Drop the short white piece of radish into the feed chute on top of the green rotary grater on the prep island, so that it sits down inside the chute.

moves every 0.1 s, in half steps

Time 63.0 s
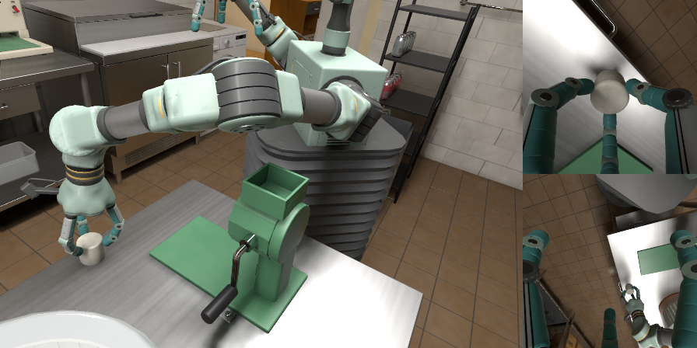C532 R485535466500600500520500402142t500418647i571541647m429541647e474506528 L430625376489599498434495575044t500530647i526485647m474485647e501540367

Lt500492496i488507494m512507494
hold
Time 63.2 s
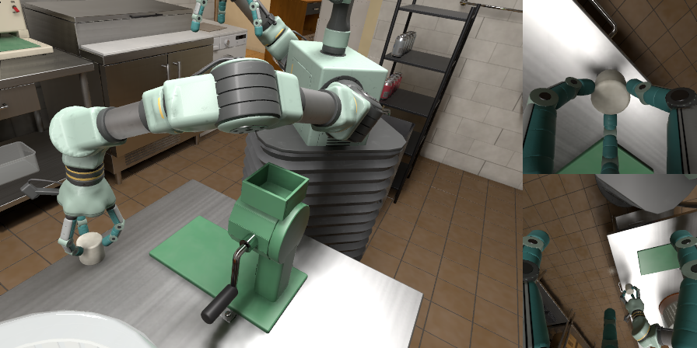C532 R485535466500600500520500402142t500418647i571541647m429541647e474506528 L430626376490599498434495575042t500530646i525486646m475486646e501540367

hold
L509478504i489505496
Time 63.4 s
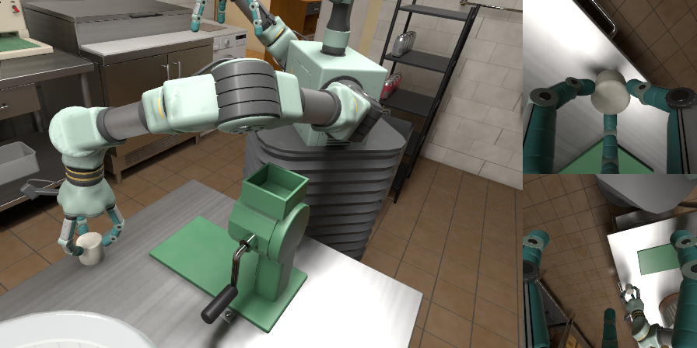C532 R485535465500600500520500402142t500418647i571541647m429541647e474506528 L430626376490599498434495575042t500530646i525486646m475486646e501540367

L518458502
L535426501
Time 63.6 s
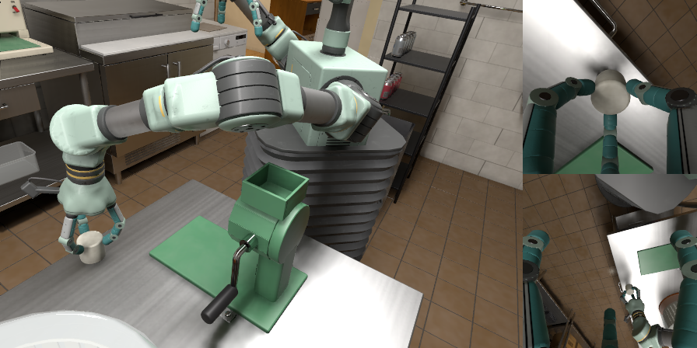C532 R485535466500600500520500402142t500418647i571541647m429541647e474506528 L430624376490599498434495575042t500530646i525486646m475486646e502539367

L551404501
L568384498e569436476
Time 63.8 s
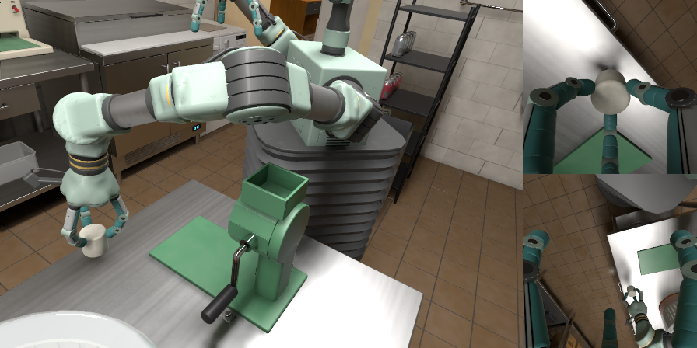C532 R485535466500600500520500402142t500418647i571541647m429541647e474506528 L433618376489599498434495575042t500530646i525486646m475486646e506535365

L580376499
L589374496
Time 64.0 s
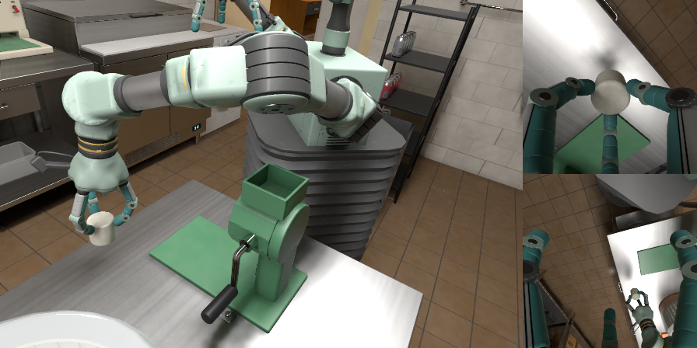C532 R485535466500600500520500402142t500418647i571541647m429541647e474506528 L439609375489599498434494575042t500530646i525486646m475486646e512529363

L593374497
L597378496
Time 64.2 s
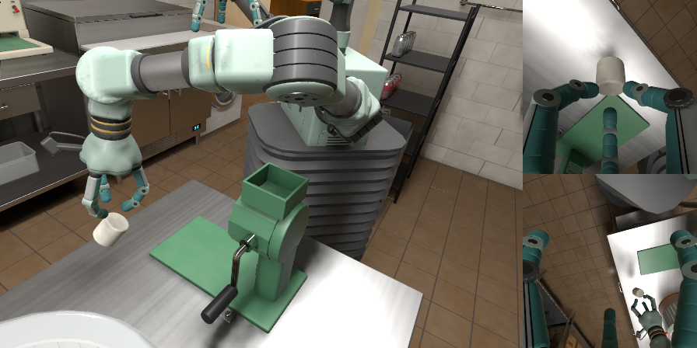C532 R485535466500600500520500402142t500418647i571541647m429541647e474506528 L446599375489599498434494575027t500524644i517490643m483490643e520524361

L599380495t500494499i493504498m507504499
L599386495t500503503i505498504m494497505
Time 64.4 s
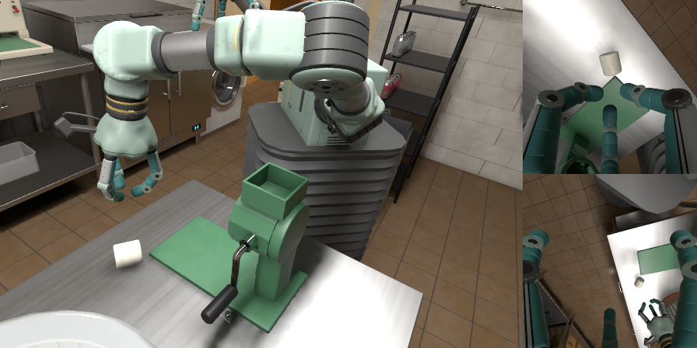C532 R485535466500600500520500402142t500418647i571541647m429541647e474506528 L453590374489599498434494575020t500521643i514492642m486492642e528519360

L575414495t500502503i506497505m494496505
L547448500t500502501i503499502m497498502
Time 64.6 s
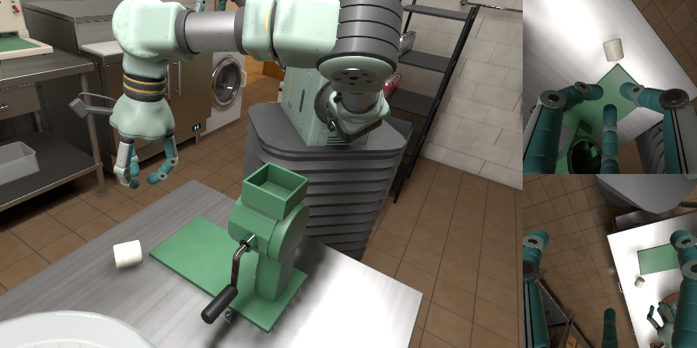C532 R485535466500600500520500402142t500418647i571541647m429541647e474506528 L460582374489599498434494575026t500523646i517490645m482490645e535516359

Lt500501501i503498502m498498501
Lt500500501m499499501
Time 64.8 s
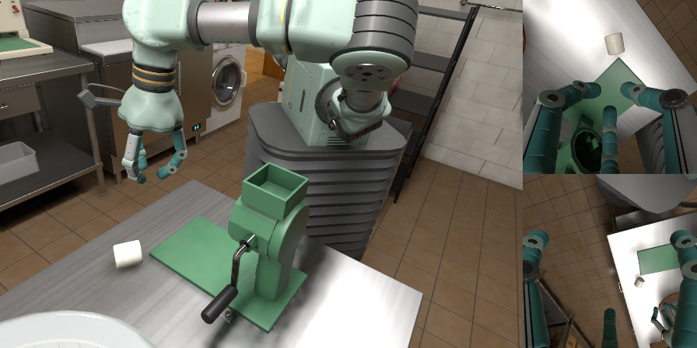C532 R486535466500600500520500402142t500418647i571541647m429541647e474506528 L462580374489599498434494575027t500523646i518490646m482489646e537515359

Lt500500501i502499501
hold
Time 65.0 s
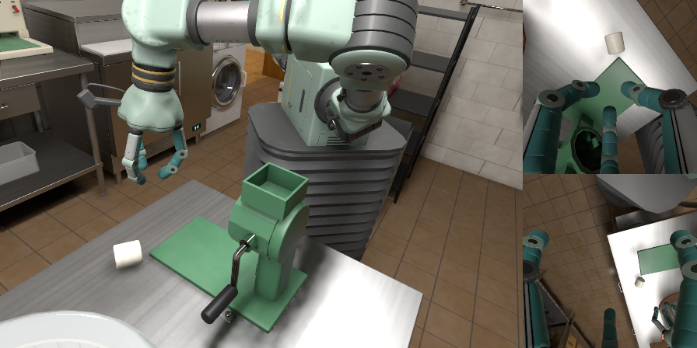C532 R485535466500600500520500402142t500418647i571541647m429541647e474506528 L462580374490599498434495575030t500523647i520489647m480488647e537515359

hold
L495512503500502500500t500506500i505497500m495497500
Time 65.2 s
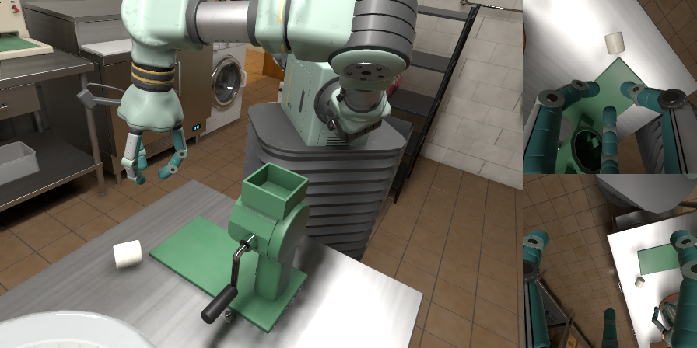C532 R485535466500600500520500402142t500418647i571541647m429541647e474506528 L462580374490599498434495575030t500523647i520489647m480488647e537514359

L485530503500506498500t500514500i512493500m488493500
L471558504501512496500t500521500i519489500m481489500
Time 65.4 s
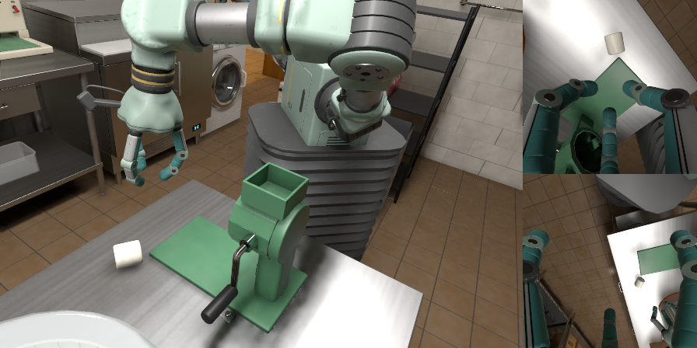C532 R486535466500600500520500402142t500418647i571541647m429541647e474506528 L462581374490599498435495576040t500529647i524486647m476486647e536515359

L458580503500518492500t500520500i519489500m481490500
L450596504500524490500
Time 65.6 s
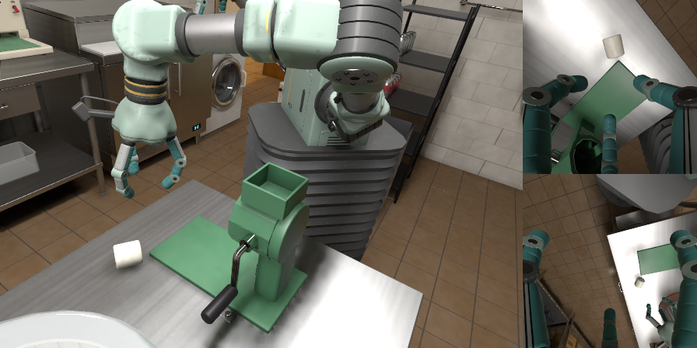C532 R485535466500600500520500402142t500418647i571541647m429541647e474506528 L459587374491600499438496578068t500543647i536479647m464479647e532517359

L448606503500528490500
L452612504500530490500
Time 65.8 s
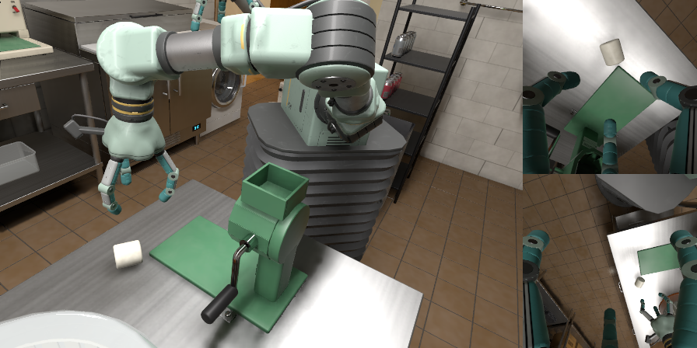C532 R485535466500600500520500402142t500418647i571541647m429541647e474506528 L455595374495600499443498582080t500548647i542476647m458476647e526520360

L456612503500528492500e419566507
L467604503502524492500
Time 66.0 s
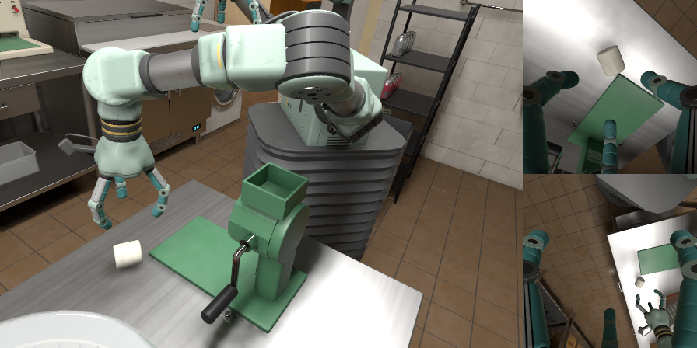C532 R485535466500600500520500402142t500418647i571541647m429541647e474506528 L451604374497600499450499586082t500548647i542476647m458476647e519524361

L475592503501518494500
L485572503
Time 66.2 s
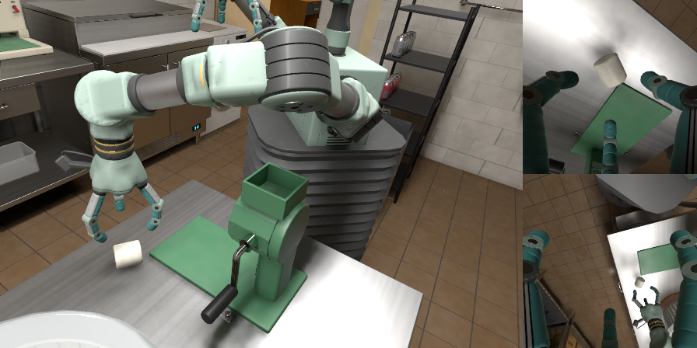C532 R485535466500600500520500402142t500418647i571541647m429541647e474506528 L449612374500600500455500589082t500549647i542476647m458476647e515529361

L493552503
L500530502
